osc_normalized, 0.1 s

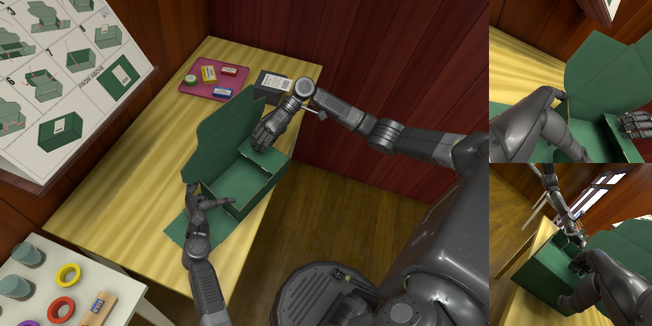R 547 -82 80, 11 38 -92, -11 92 37, 58, tips 15 10 124, 21 84 125, 4 83 125, -12 83 122, -27 86 109. L 562 146 69, 12 -97 -23, -99 -13 7, 96, tips 20 30 115, 21 -105 125, 4 -106 125, -10 -41 66, -21 -39 59. Base. Camera 195 441 852, 38 -45 -81, -73 -68 4

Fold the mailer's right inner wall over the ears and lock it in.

[0.000, 0.000, -0.053, -0.095, -0.023, -0.018, -0.18, 0.000, 0.000, 0.000, 0.000, 0.000, 0.000, 0.000, 0.000, 0.000, 0.000, 0.000, 0.000, 0.000, 0.000, 0.000, 0.000, 0.000, 0.000, 0.000, 0.000, 0.000, -1.00, 0.000, 0.000, 0.000, 0.000, 0.000, 0.000, 0.000, 0.000, 0.000, 0.000, 0.000, 0.000, 0.000, 0.000, 0.000, 0.000, 0.000, 0.000]
